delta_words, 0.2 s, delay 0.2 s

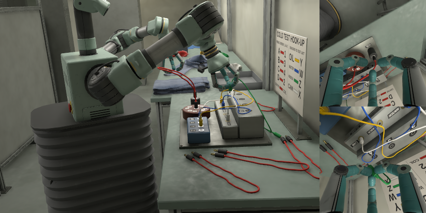R 263 349 1324, 45 89 -7, 84 -39 37, 9, tips 0 -11 129, 12 5 132, -13 5 132. L 49 333 1655, 22 97 13, -1 -13 99, 25, tips 0 21 133, 18 -11 133, -18 -10 132. Base. Camera 561, -2 29 96, 100 8 0

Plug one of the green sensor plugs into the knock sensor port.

R left 7 down 54 away 93 tipaway 14 cw 7 tipright 15 close 9t500501500i484497488m515496489 L right 0 open 1t500501500i500500500m500500500 B500500500
